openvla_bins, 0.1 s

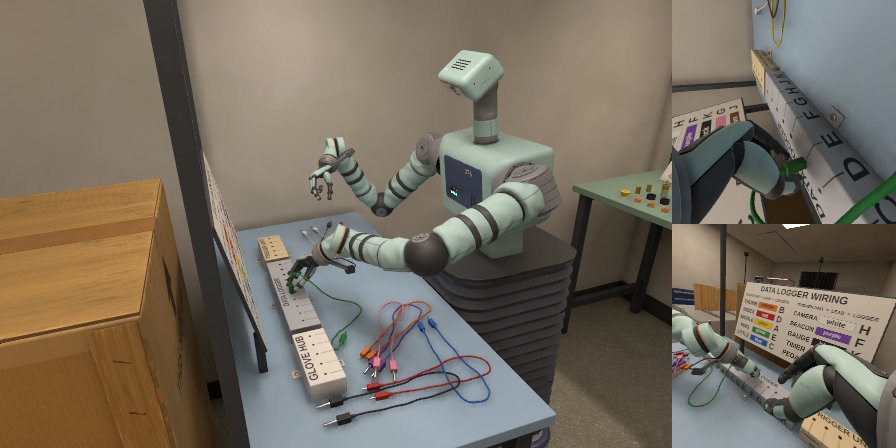R -38 -85 1391, 23 94 -25, -84 6 -54, 14, tips 13 21 104, 13 58 105, 5 37 63. L -120 171 1238, -54 84 -7, 53 28 -80, 14, tips 13 -21 104, 12 -58 105, 6 -37 60. Base. Camera 1535, -5 -91 -40

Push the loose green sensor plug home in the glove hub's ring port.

128 128 128 128 128 128 45 128 128 128 128 128 128 128 128 128 129 125 128 128 128 128 44 128 128 128 128 128 128 128 128 128 128 128 128
